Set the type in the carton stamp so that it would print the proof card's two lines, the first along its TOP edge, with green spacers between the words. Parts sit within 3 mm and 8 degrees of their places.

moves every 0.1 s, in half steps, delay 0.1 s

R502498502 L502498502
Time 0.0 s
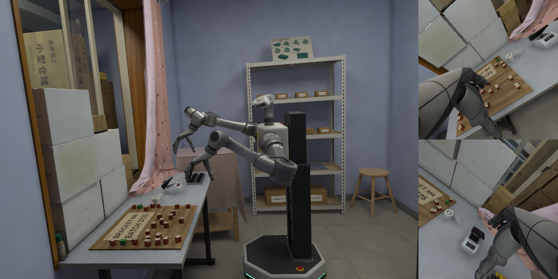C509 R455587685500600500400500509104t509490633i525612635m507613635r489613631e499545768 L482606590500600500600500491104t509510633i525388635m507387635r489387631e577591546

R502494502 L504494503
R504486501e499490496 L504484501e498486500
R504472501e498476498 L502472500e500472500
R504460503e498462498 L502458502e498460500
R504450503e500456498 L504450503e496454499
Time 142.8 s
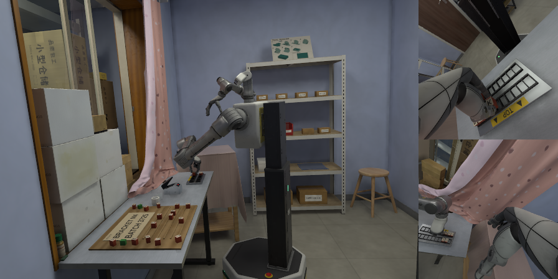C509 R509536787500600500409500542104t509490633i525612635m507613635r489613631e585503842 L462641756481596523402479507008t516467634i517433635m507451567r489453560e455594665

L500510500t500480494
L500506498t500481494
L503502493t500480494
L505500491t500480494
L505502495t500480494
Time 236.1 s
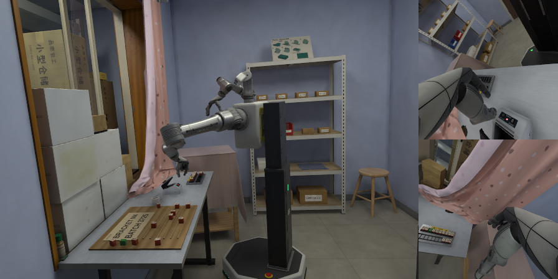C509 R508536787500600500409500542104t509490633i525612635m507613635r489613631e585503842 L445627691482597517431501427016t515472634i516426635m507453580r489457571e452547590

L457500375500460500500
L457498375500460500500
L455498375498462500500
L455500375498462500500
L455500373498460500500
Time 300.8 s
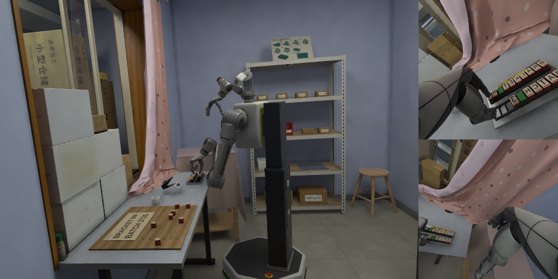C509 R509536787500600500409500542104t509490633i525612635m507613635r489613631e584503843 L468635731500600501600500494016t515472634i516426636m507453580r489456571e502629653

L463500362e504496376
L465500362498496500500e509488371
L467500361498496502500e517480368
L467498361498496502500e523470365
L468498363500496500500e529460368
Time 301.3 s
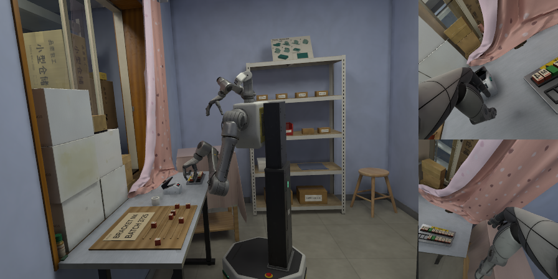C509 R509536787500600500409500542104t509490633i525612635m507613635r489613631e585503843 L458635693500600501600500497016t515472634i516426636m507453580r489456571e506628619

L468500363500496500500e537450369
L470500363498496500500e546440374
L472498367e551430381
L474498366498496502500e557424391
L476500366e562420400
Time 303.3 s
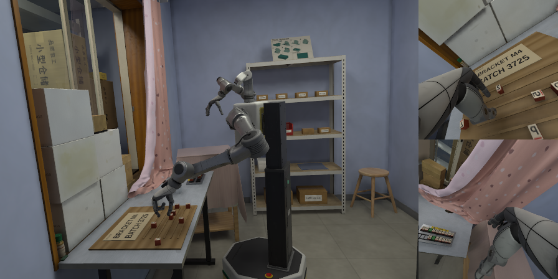C509 R508536786500600500409500542104t509490633i525612635m507613635r489613631e585503843 L437635552500600501600500508016t515472634i516426636m507453580r489456571e546557548

L497502381498496500500e484506500
L499510397e478516501
L498516419498498500500e472508500
L500518447498498500500e478508501
L500516472e484510502
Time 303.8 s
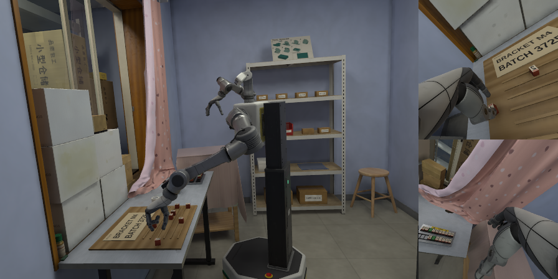C509 R508536786500600500409500542104t509490633i525612635m507613635r489613631e585504843 L436638523500600500599500511016t515472634i516426636m507453580r489456571e539554547

L502516488
L503512495
hold
L502500502
hold
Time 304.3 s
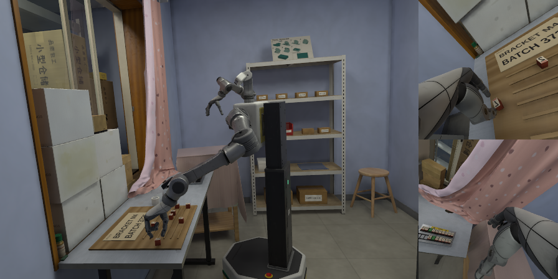C509 R508536786500600500409500542104t509490633i525612635m507613635r489613631e585503843 L436642519500600500599500511016t515472634i516426636m507453580r489456571e537556547

hold
L502498502
hold
L502498502
L503498504
hold
L503496504
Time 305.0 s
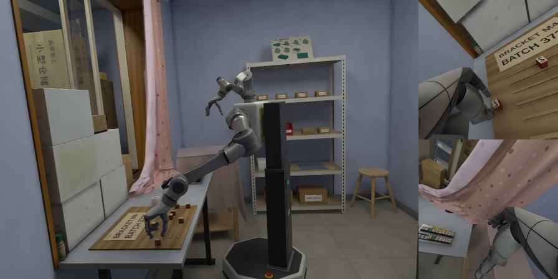C509 R508536786500600500409500542104t509490633i525612635m507613635r489613631e585503843 L436642519500600500599500511016t515472634i516426636m507453580r489456571e537556547

L502496502
hold
L502500502500498500500
L499510506
L499518508
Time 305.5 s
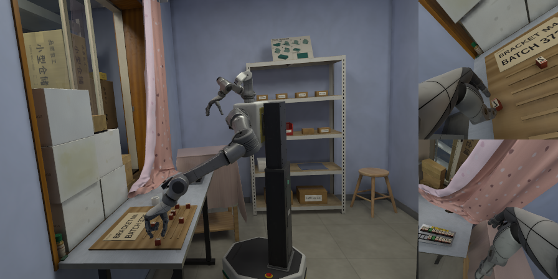C509 R508536786500600500409500542104t509490633i525612635m507613635r489613631e585503843 L436642519500600500599500512016t515472634i516426636m507453580r489456571e537557547

L499522506
L502522502
L502516500500498502500
L504508501
hold
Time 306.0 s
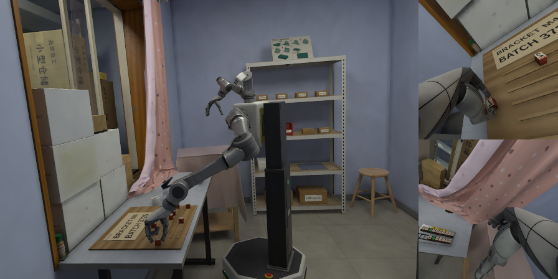C509 R508536786500600500409500542104t509490633i525612635m507613635r489613631e585503843 L435648520500600500599500513016t515472634i516426636m507453580r489456571e536561548

hold
hold
Lt500499501i500503500
L502498500t501497501i500506500
Lt501496500
Lt501494500i500506500
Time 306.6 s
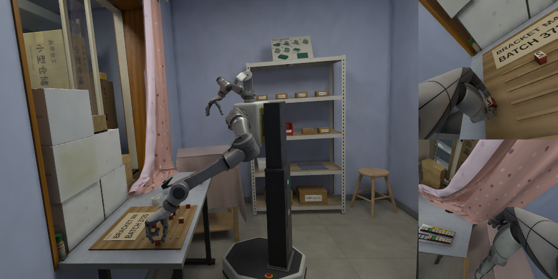C509 R508536786500600500409500542104t509490633i525612635m507613635r489613631e585503843 L436648521500600500599500513012t515470635i516430636m507453580r489456571e537562548

Lt501495500i501506500
Lt500498499i500504499
Lt501490497i502511496m500500498r500500498
Lt502482494i503517493m500500496r500500497
L502494502t502479493i503519493r500500497
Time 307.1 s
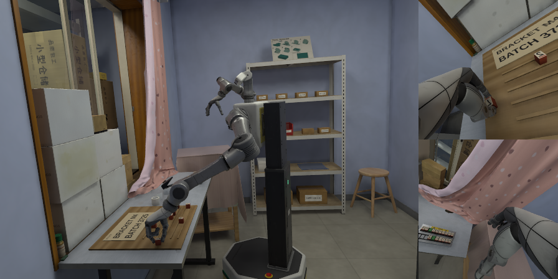C509 R508536786500600500409500542104t509490633i525612635m507613635r489613631e585503843 L436648521500600500599500513009t515468634i517434635m507453579r489456570e537562548

L502488502t502479493m500500497r500500497
L502478502500502500500t502480493m500500497r500500497
L503464508500504500500t502480493m500500497r500500497
L505454519500508500500t501480493m500500497r500500497
L511452545498518500500t501480494m500500497r500499497
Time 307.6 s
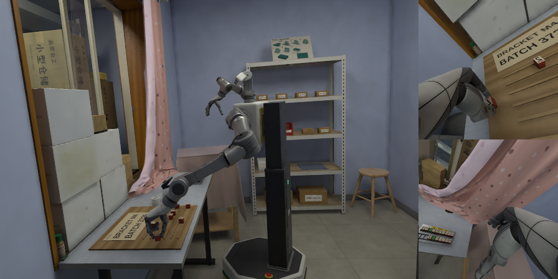C509 R508536786500600500409500542104t509490633i525612635m507613635r489613631e585503843 L436643522500600500599500511008t516467634i517433635m507453573r489456565e538558548

L515454573498530502500t501480494m500500497r500499497e534482497
L519462600499544504500t501480494m500500497r500499497e548528507
L524472620499554504500t501480493m500499497r500499498e546550513
L525484632499558504500t501480493e532528509
L524494638499560504500t501480493r500498499e518528510
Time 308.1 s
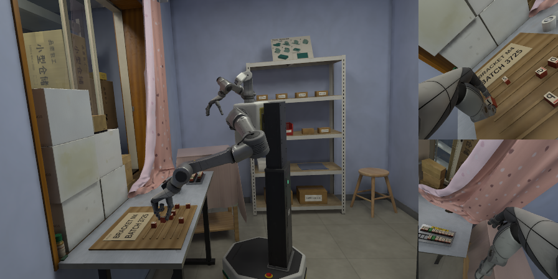C509 R508536786500600500409500542104t509490633i525612635m507613635r489613631e584503843 L440633546496600498597503475008t516467634i517433635m507452569r489455561e548559548

L524498638501562506500t501480494e509530509
L524498638503560506500t501480494
L524498638503560504500t501480494
L526498638503562504500t501480493
L526498636503562506500t501480493
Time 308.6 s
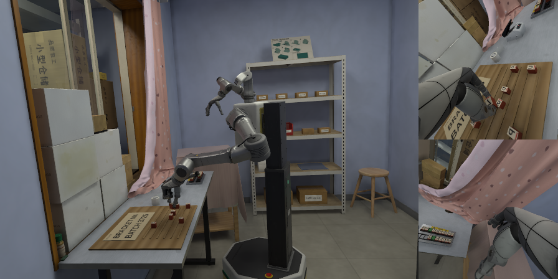C509 R508536787500600500409500542104t509490633i525612635m507613635r489613631e584504843 L445633583491600500568506427008t516467634i517433635m507452568r489453560e549563549

L526500636505560505500t501480493
L524500636505560505500t501480494
L524498638505562503500t501480494
L524498638505562503500t501481494
L524498636507560503500t501480493
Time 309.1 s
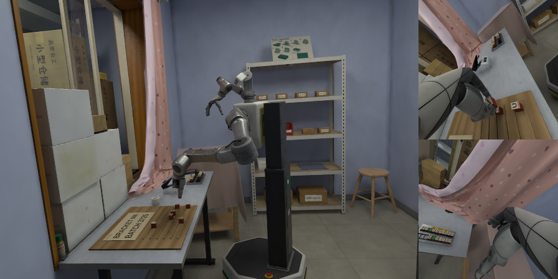C509 R508536787500600500409500542104t509490633i525612635m507613635r489613631e584503843 L451633620488599508518510402008t516467634i517433635m507452568r489453560e535565549

L524498634507560503500t501480493
L524498636507562503500t501480493
L522498636507562503500t501480494
L522496636508560501500t501481494
L522496636508560501500t501481494
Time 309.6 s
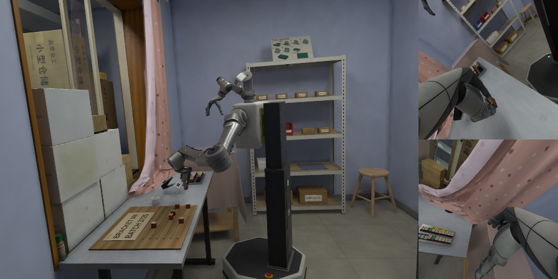C509 R508536787500600500409500542104t509490633i525612635m507613635r489613631e584503843 L457634656492598517463513408008t516467634i517433635m507452568r489453560e506574557

L520496637508560501500t501480493
L520496637508560501500t501480493e389574627
L522496638506562499500t501480493e396566643
L522498638506560499500t501480494
L520498637506560499500t501481494
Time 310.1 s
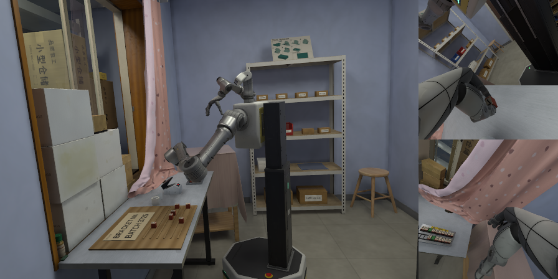C509 R508536787500600500409500542104t509490633i525612635m507613635r489613631e584503843 L462633693505597524420518443008t516467634i517433635m507452568r489453560e476593587

L522496634506560497500t501481494
L522496632506558497500t501480493
L521496626506554497500t501480493e444488672
L519496612506548497500t501480493
L515496587504536499500t501480494
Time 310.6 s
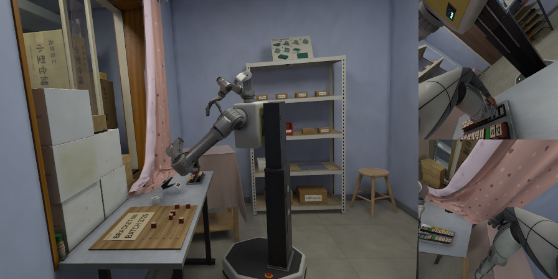C509 R508536787500600500409500542104t509490633i525612635m507613635r489613631e585503843 L468633729521595522403523494008t516467634i517433635m507452568r489453560e456596633

L510500557502524500500t501481494i503519493
L506504527502514500500t501481494
L501508510t501480493
L500512500t501480493
L500516498t501480493
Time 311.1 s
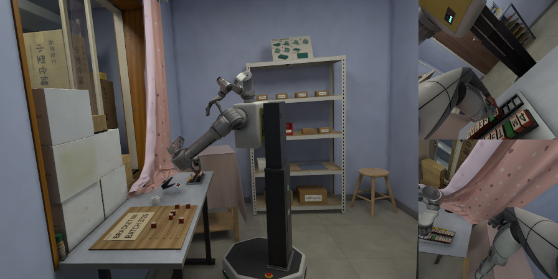C509 R509536787500600500409500542104t509490633i525612635m507613635r489613631e585503842 L470635741525595519403524511008t516467634i517433635m507452568r489453560e453594654

L502514498t501480494
L502510498t501481494
Lt501481494
Lt501480493
Lt501480493
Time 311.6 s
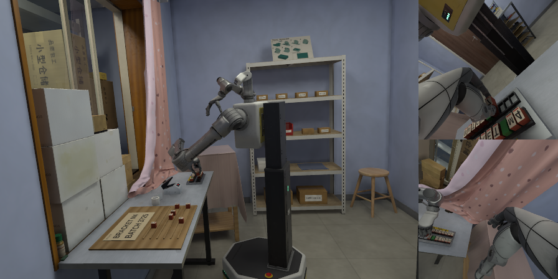C509 R509536787500600500409500542104t509490633i525612635m507613635r489613631e585503842 L470638741525595519403523510008t516467634i517433635m507452568r489453560e454595654

Lt501480493
L500500498t501480494
Lt501481494
L501502496500502500500t501481494
L501514494500504500500t501480493
L501522494500504500500t501480493
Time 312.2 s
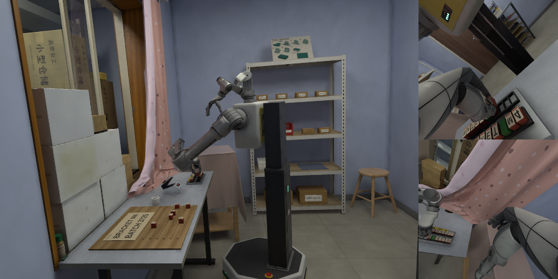C509 R509536787500600500409500542104t509490633i525612635m507613635r489613631e585503842 L469639740525595519403523511008t516467634i517433635m507452568r489453560e454595654

L503520495t501480494
L504514499t501480494
L504510499t501480494
L501506496t501480493
L497502492t501480493
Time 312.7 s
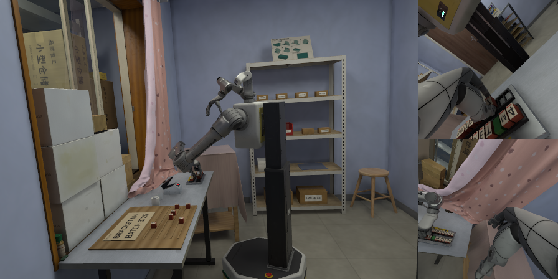C509 R509536787500600500409500542104t509490633i525612635m507613635r489613631e585503842 L470643740526595519404524512008t516467634i517433635m507452568r489453560e456597655

L495500493500500502500t500480493
L497502496498500502500t500481494
L502504500493500507500t500481494
L507506503487500518500t500482494
L511508506480500529500t500482494
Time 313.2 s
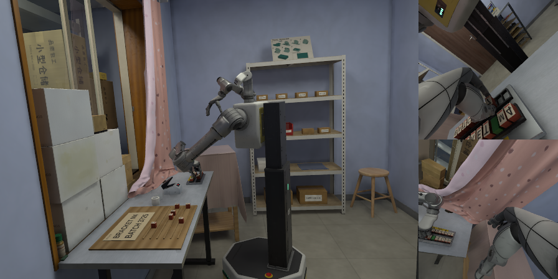C509 R509536787500600500409500542104t509490633i525612635m507613635r489613631e585503842 L470644740522596515403520512008t516466634i516433635m507452568r489453560e456597655

L511508508474500532500t500482494
L509506507478500528500t500482494i503521493
L507500503488500516500t500482494
Lt500482494
Lt500481494i504520493
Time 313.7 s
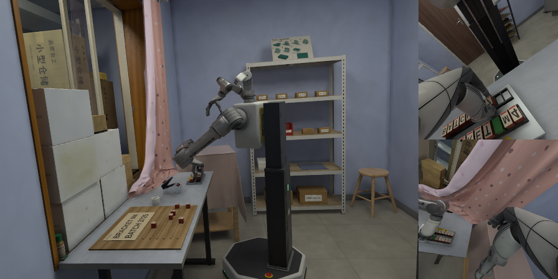C509 R509536787500600500409500542104t509490633i525612635m507613635r489613631e585503842 L471646741501600498401501510008t516466634i516433635m507452568r489453560e454593662

Lt500481494
Lt500481494
L500500498t500484495i502518494
Lt500493498i500507498
Lt500501500i499500500
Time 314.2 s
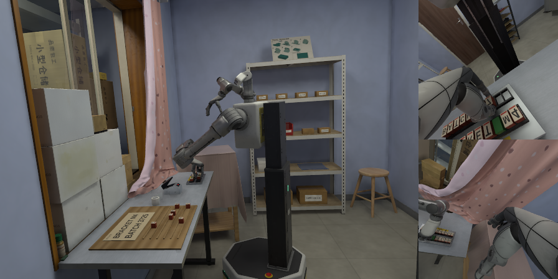C509 R509536787500600500409500542104t509490633i525612635m507613635r489613631e585503842 L471646741501600499400501510008t516466634i518433636m507452568r489453560e454593662

Li500499500
Lt500501500
Li501500500
L502498498t500502500i500498500
Lt499505500i500495500m500501502r500501502
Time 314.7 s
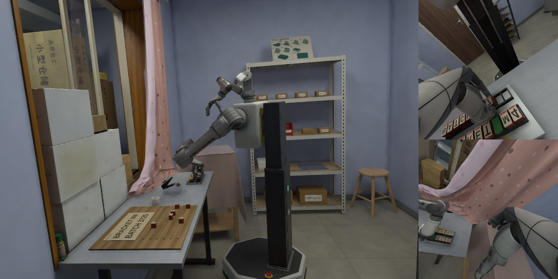C509 R509536787500600500409500542104t509490633i525612635m507613635r489613631e585503842 L471646741501600499401501510011t515468634i517431636m507452568r489453560e454593662

Li499495499m500501506r500503506
Lt500502500i499497499m499500506r500503507
Li499500500m499500507r500502507
L502492498m499500506r500501505
L502484498m500501504
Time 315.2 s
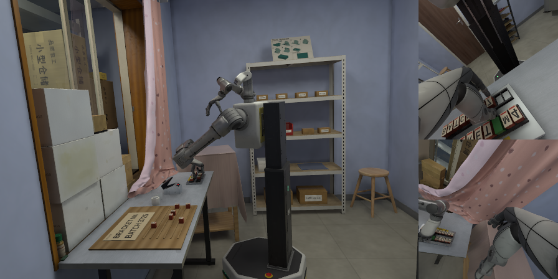C509 R509536787500600500409500542104t509490633i525612635m507613635r489613631e585503842 L471646741501600499401501510017t515472634i516425635m507453576r489457569e454593662

L499474496m500500502r500500502
L499464492m500500502
L497460478
L490462459
L482472430
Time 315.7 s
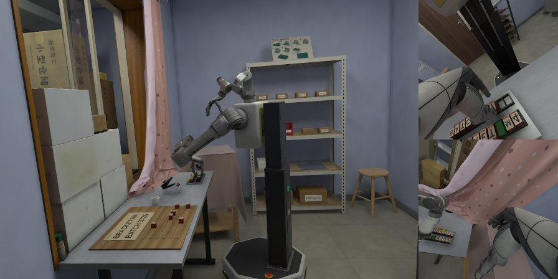C509 R509536787500600500409500542104t509490633i525612635m507613635r489613631e585503842 L470637737500600499401501510016t515472634i516426636m507454580r489457571e451590658

L476484405e471466413
L471492387e470458395
L466496378e486468389
L465500374
L467500373500502500500
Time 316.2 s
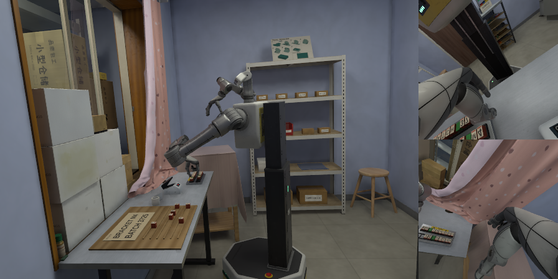C509 R508536787500600500409500542104t509490633i525612635m507613635r489613631e585503842 L463635710500600499400500510016t515472634i516426636m507454580r489457571e447584635

L467500373
L467500371
L465500372
L465500372
L465500374
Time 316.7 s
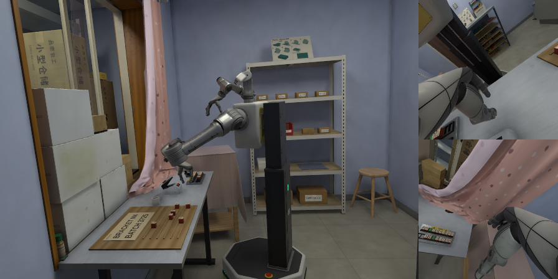C509 R508536787500600500409500542104t509490633i525612635m507613635r489613631e585503842 L454635676500600500401500511016t515472634i516426636m507454580r489457571e452575604

L465500374
L467500375
L467498375
L467498375
L466498376
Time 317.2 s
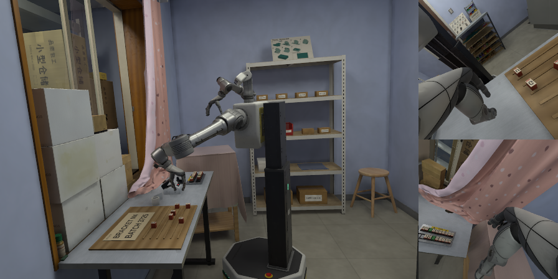C509 R508536787500600500409500542104t509490633i525612635m507613635r489613631e585503843 L444635639501600500401501511016t515472634i516426636m507454580r489457571e465559578

L466500376
L467500375
L467498375
L467498375
L467500375
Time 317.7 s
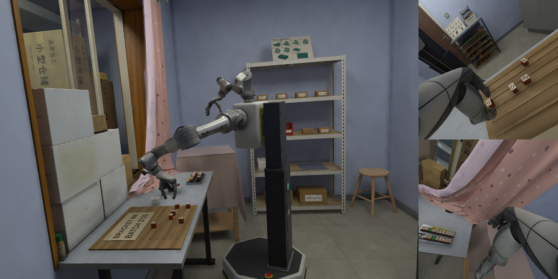C509 R508536787500600500409500542104t509490633i525612635m507613635r489613631e585503843 L436635608501600500401501511016t515472634i516426636m507454580r489457571e472549569

L467500375e509478491
L468500377
L466504382498502502500
L472510395
L479516414
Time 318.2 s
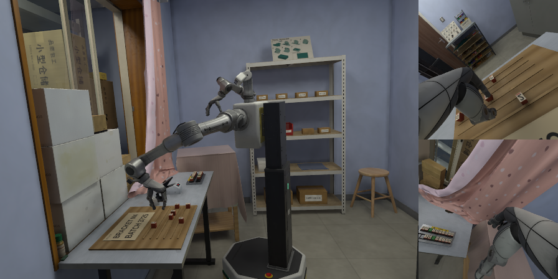C509 R508536787500600500409500542104t509490633i525612635m507613635r489613631e585503843 L427636575501600501401500511016t515472634i516426636m507454580r489457571e475544566

L487520441
L493520469
L496516488
L500514498
hold
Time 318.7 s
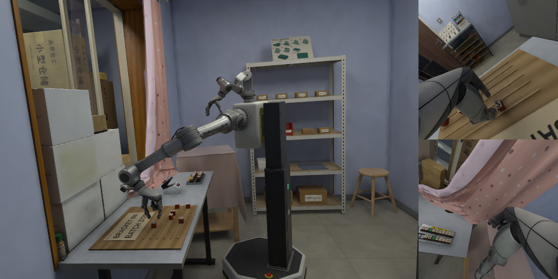C509 R508536786500600500409500542104t509490633i525612635m507613635r489613631e585503843 L424641563500600500401500511016t515472634i516426636m507454580r489457571e474550567

L502502502
hold
hold
hold
L501508494502498500500
L500516488502496500500
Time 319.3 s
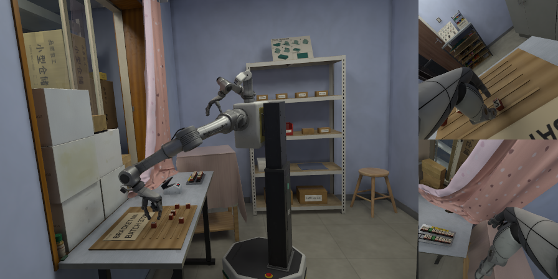C509 R508536786500600500409500542104t509490633i525612635m507613635r489613631e585503843 L424642563500600500401500511016t515472634i516426636m507454580r489457571e474551568

L501522492
L502522498
L502518502
L502510500
L502502500
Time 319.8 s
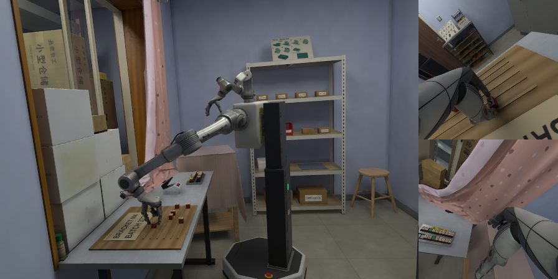C509 R508536786500600500409500542104t509490633i525612635m507613635r489613631e585503843 L423648562501600501400500510016t515472634i516426636m507454580r489457571e473556570

hold
L504498501
hold
Lt500499500i500503499
Lt501496501i500506500
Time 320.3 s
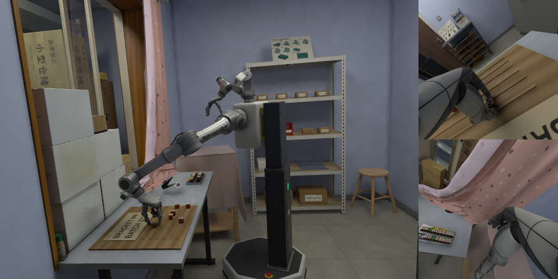C509 R508536786500600500409500542104t509490633i525612635m507613635r489613631e585503843 L423648561500600500400500510016t515472634i516426636m507454580r489457571e473556570

Lt501496500
Lt501495500i500504500
Lt501495500i501506500
Lt500497499i500504499
Lt501491497i502512496m500500498r500500498
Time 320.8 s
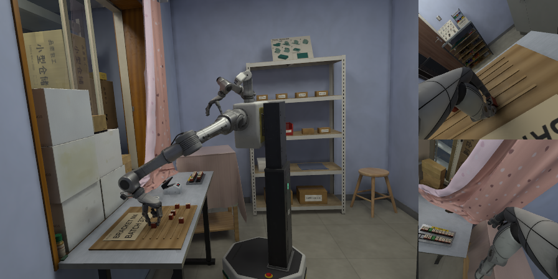C509 R508536786500600500409500542104t509490633i525612635m507613635r489613631e585503843 L423648561500600500400500510009t515468635i517432636m507453580r489457571e473556570

Lt502483494i503518493m500500496r500500497
Lt502480493i503519493r500500497
L502490502t502480494m500500497r500500497
L502480502t502480494m500500497r500500497
L503468506t502480494m500500497r500500497
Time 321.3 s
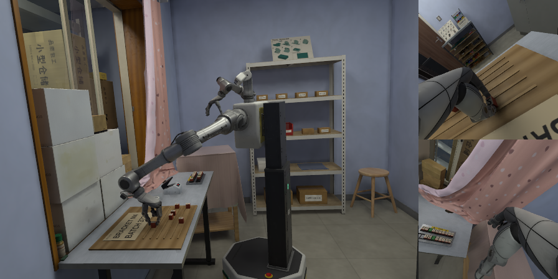C509 R508536786500600500409500542104t509490633i525612635m507613635r489613631e585503843 L423647562500600501400500510008t516467634i517434635m507453576r489457567e473556570

L506458513t502480494m500500497r500500497
L511452537502500500500t502480494m500500497r500499497
L519450562502500498500t502480494m500500497r500499497
L525458589503500495500t502480494m500500497
L531468613505500495500t502480494m500500497r500499498
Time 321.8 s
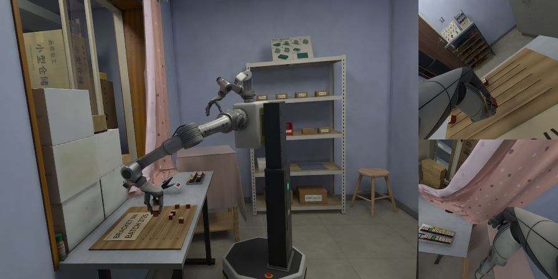C509 R508536786500600500409500542104t509490633i525612635m507613635r489613631e585503843 L426636571501600501400501510008t516467634i517434635m507453571r489456562e475547566

L535480628505500493500t502480494m500499498e489494508
L538490634507498493500t502480494m500499498r500499499e480508515
L538496636507498493500t502480494m500499499r499498499
L538498636507500493500t502480494
L538500636507500493500t502480494
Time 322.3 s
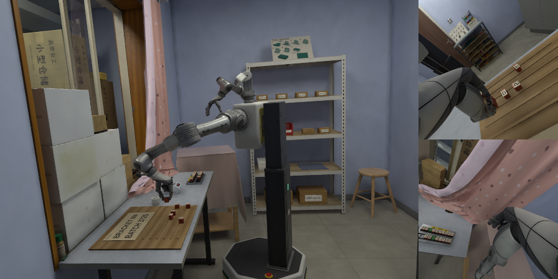C509 R508536787500600500409500542104t509490633i525612635m507613635r489613631e584504843 L435633606506600505401505510008t516467634i517434635m507452568r489454560e473546568

L538500636507498493500t502480494
L538500636507498493500t502480494
L537498638507500493500t502480494
L537498638507500493500t502480494e458550561
L539500638t502480494
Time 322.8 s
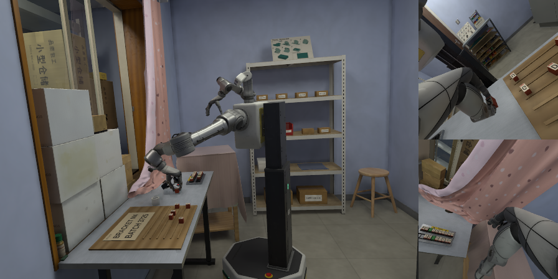C509 R508536787500600500409500542104t509490633i525612635m507613635r489613631e585504842 L445633643512599509401511510008t516467634i517434635m507452568r488453560e464559578

L538500636505500495500t502480494
L538498634507500493500t502480494
L538498634507498493500t502480494
L538500636507498495500t502480494
L538500636507500495500t502480494
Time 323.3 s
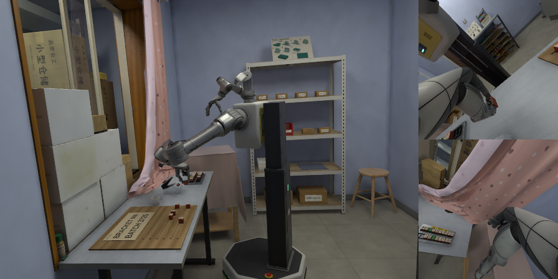C509 R508536787500600500409500542104t509490633i525612635m507613635r489613631e585503843 L454633679517598513402516510008t516467634i517434635m507452568r488453560e454573598

L536498634507500495500t502480494
L538498636507498495500t502480494e480534612
L538498634505498495500t502480494e484528613
L535498626505500495500t502480494e492524612
L533500616507500495500t502480494e499522605
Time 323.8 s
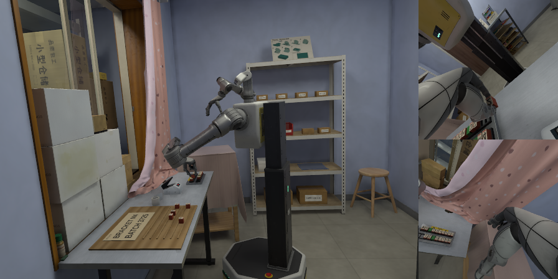C509 R508536787500600500409500542104t509490633i525612635m507613635r489613631e585503843 L465633719523596517403521511008t516467634i517434635m507452568r488453560e448584633

L526500595t502480494
L520500568504498497500t502480494
L512502539t502480494
L506508515t502480493
L503512504t502480493
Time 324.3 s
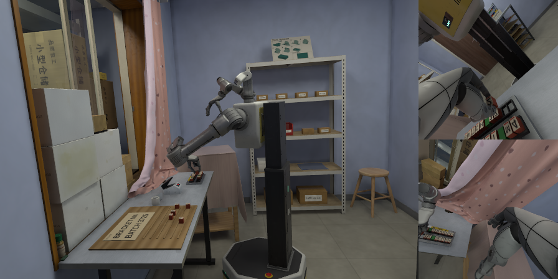C509 R509536787500600500409500542104t509490633i525612635m507613635r489613631e585503842 L469634735525595519403523511008t516467634i517434635m507452568r488453560e448587647

L500514500t502480494
L500514498t502480494
L499512496t502480494
L501508496t502480494
Lt502480494
